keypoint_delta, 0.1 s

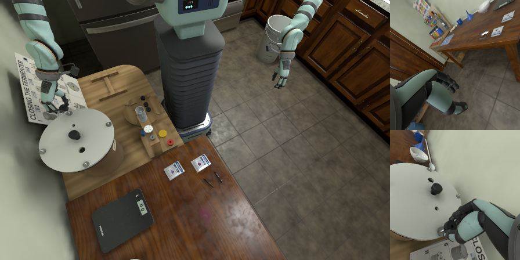R -463 602 371, 3 100 -2, -35 -1 -94, 20, tips 13 21 105, 18 53 106, 3 54 105. L 443 646 589, 0 100 0, -12 0 99, 32, tips 13 -17 104, 17 -61 105, 3 -62 105. Base. Camera 868, 7 90 44, 100 -7 0

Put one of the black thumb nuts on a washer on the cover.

R500509499496500487506500515t502514497i499490497m500496498 L500500500499500504501500496t500500499i500500500m500500500 B500500500
